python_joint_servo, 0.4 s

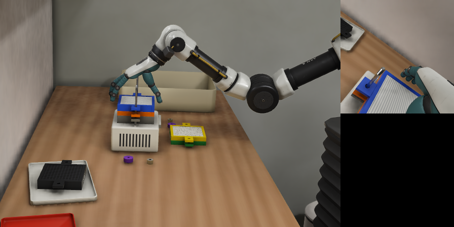R joints 54 18 74 12 -87 5, 658 -379 138, 2 3 -100, 98 -18 1, 96, tips 15 -24 116, 21 118 117, 4 119 118, -13 119 114, -28 115 94. Torso joints 297. Base. Camera 948 1258 623, -23 -93 -30, -97 22 5
arm.servo_j([0.939, 0.310, 1.298, 0.216, -1.511, 0.084])
arm.gripper.move(0.096)
arm.move_thumb(0.015, -0.024, 0.116)
arm.move_index(0.021, 0.118, 0.117)
arm.move_middle(0.004, 0.119, 0.118)
arm.move_ring(-0.013, 0.119, 0.114)
arm.move_little(-0.028, 0.115, 0.094)
torso.move(0.297)
base.move(0.000, 0.000, 0.000)

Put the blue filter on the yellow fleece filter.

arm.servo_j([0.925, 0.310, 1.298, 0.217, -1.496, 0.085])
arm.move_thumb(0.015, -0.022, 0.118)
arm.move_index(0.021, 0.111, 0.121)
arm.move_middle(0.004, 0.113, 0.122)
arm.move_ring(-0.013, 0.112, 0.118)
arm.move_little(-0.028, 0.109, 0.098)
